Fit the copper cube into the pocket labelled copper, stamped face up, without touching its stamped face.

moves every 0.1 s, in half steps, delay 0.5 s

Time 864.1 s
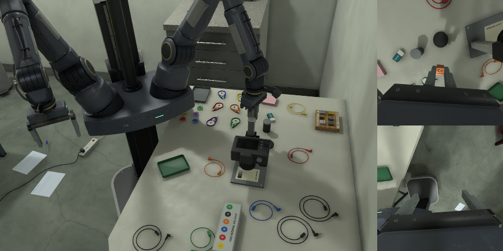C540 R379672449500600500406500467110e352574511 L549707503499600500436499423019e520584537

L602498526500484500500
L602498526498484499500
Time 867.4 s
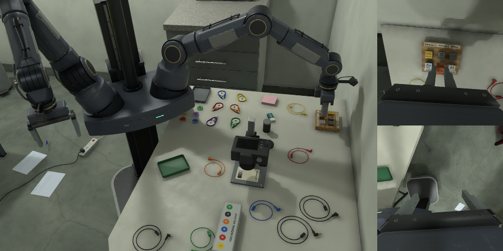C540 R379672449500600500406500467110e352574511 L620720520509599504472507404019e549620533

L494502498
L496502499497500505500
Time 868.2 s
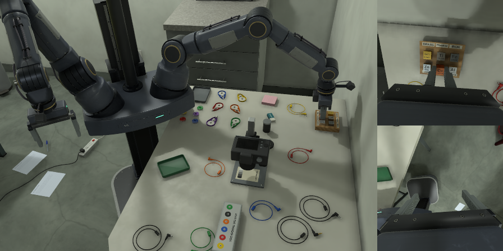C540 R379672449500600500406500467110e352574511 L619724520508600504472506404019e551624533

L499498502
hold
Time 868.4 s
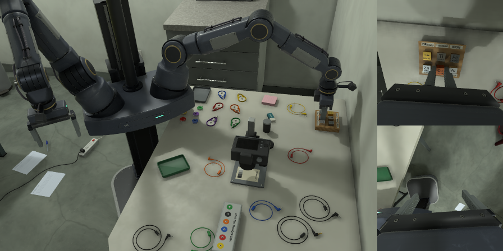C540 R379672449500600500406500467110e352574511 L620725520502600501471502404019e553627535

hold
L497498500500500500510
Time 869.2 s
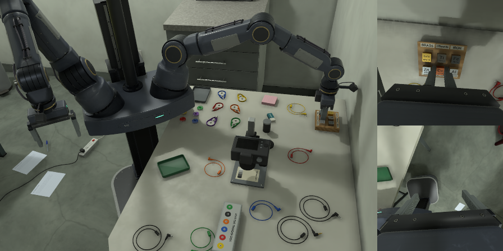C540 R379672449500600500406500467110e352574511 L620726520500600500471500404028e553628535

L497450500
L490436503500500500540
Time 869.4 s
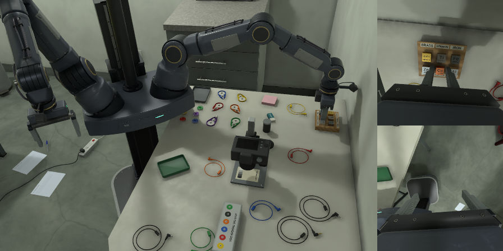C540 R379672449500600500406500467110e352574511 L620726520500600500471500404028e553628535

L479424505500500500540
L467426509500500500540
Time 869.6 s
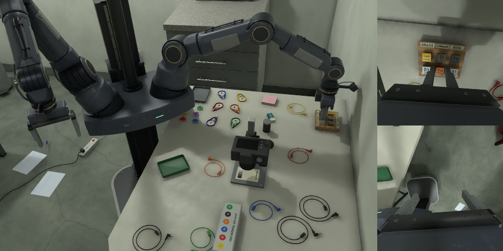C540 R379672449500600500406500467110e352574511 L620724520500600500471500404025e553627535

L455440512500500500540
L453458511499500502540
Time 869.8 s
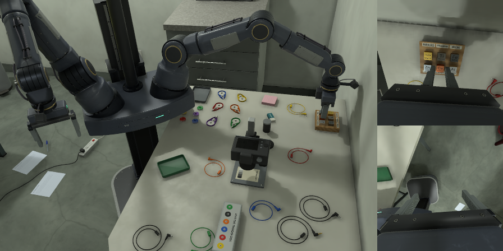C540 R379672449500600500406500467110e352574511 L620717520500600500471500404025e552624535

L459470510499500502540
L473482508500500500540
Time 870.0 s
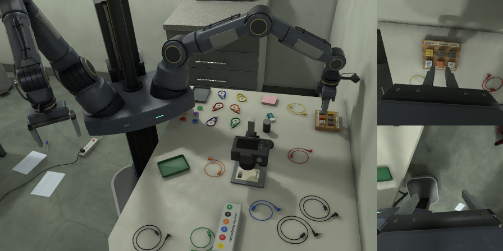C540 R379672449500600500406500467110e352574511 L618711520500600500471500404025e549617536

L488492504500500500540
L496498502500500500529
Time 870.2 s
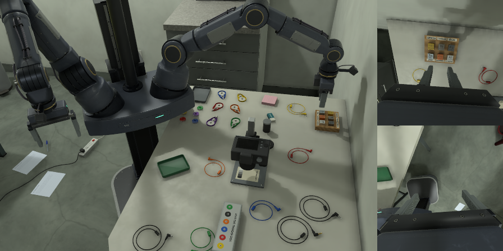C540 R379672449500600500406500467110e352574511 L613705522501600500471500404051e545610538

hold
hold
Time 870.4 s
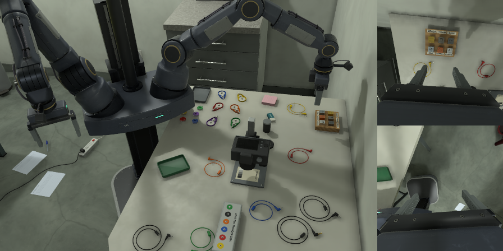C540 R379672449500600500406500467110e352574511 L609701522500600499471499404066e542605539

hold
hold
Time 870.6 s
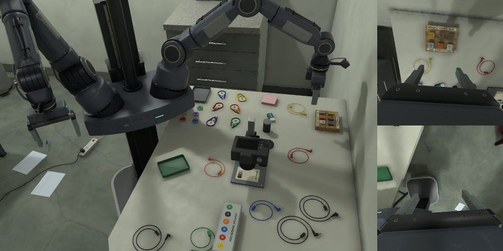C540 R379672449500600500406500467110e352574511 L607701523500600499471500404102e541603539

hold
hold
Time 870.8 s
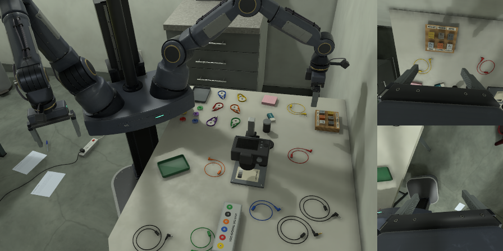C540 R379672449500600500406500467110e352574511 L607701523500600500471500404109e541603539

hold
hold
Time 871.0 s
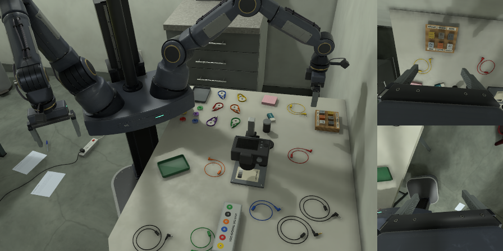C540 R379672449500600500406500467110e352574511 L607701523500600500471500404109e541603539

hold
hold
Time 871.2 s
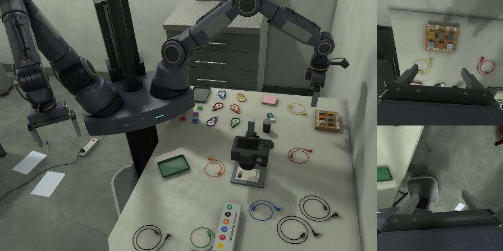C540 R379672449500600500406500467110e352574511 L607701523500600500471500404109e541603539

hold
hold
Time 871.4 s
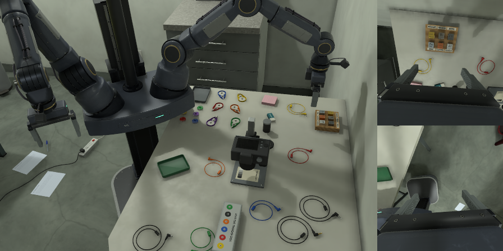C540 R379672449500600500406500467110e352574511 L607701523500600500471500404109e541603539

hold
hold
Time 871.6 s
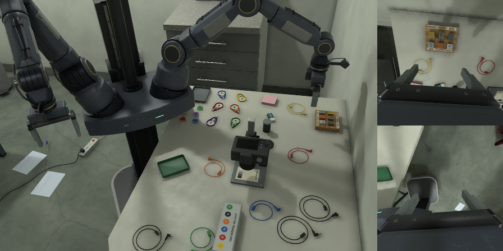C540 R379672449500600500406500467110e352574511 L607701523500600500471500404109e541603539

done
